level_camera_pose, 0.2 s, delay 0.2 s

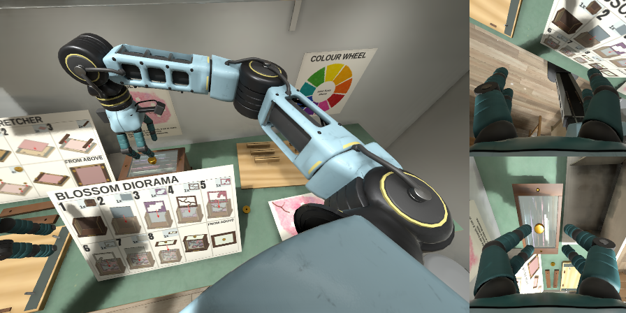R -248 342 318, 1 100 0, 16 0 -99, 46, tips 19 -31 131, 19 31 131, -19 31 131, -19 -31 131. L -343 277 24, 0 100 0, 80 0 59, 112, tips 19 66 131, 19 -66 131, -19 -66 131, -19 66 131. Base. Head -36 51. Camera 1402, 0 77 63, 100 0 0
R438585330501600500516500401046t500500500i500500500m500500500r500500500 L414569256500600500580500559112t500500500i500500500m500500500r500500500 B500500500 E500500

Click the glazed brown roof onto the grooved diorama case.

R438585329502600500516500401045
